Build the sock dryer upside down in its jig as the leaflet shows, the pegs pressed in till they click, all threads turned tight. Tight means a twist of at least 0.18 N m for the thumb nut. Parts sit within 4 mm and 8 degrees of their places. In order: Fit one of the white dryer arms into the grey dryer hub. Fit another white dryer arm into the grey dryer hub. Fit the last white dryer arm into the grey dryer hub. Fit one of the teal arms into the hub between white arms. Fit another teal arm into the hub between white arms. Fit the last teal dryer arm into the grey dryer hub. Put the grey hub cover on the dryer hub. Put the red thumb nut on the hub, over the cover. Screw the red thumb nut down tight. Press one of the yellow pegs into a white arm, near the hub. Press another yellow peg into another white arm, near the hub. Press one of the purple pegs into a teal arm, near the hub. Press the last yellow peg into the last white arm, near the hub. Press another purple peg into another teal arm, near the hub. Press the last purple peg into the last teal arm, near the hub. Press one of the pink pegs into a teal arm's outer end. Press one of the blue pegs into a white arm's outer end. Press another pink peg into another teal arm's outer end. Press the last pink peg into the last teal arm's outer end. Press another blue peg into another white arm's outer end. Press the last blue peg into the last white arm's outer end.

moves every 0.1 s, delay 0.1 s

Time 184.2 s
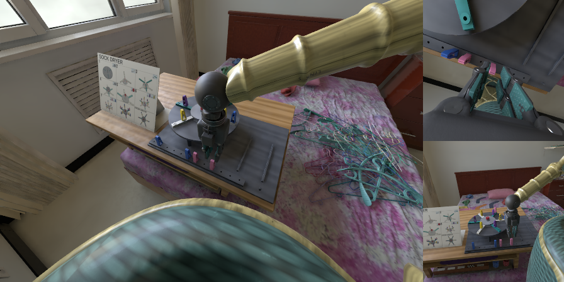C550 R498603322501600501592500460024e607499302

R500505499e499501501
hold
hold
hold
R500507500500501500500
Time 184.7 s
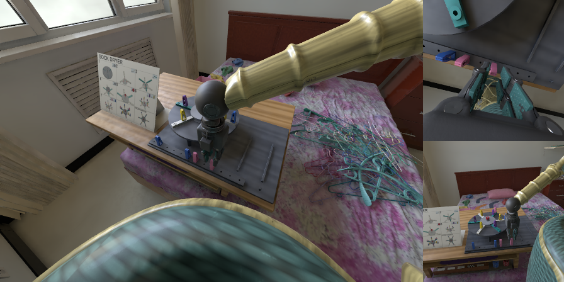C550 R498606322500600501589500455024e606499303

R500515500500502500500
R499521500
R499521500
R500517499
R500512500500500500500
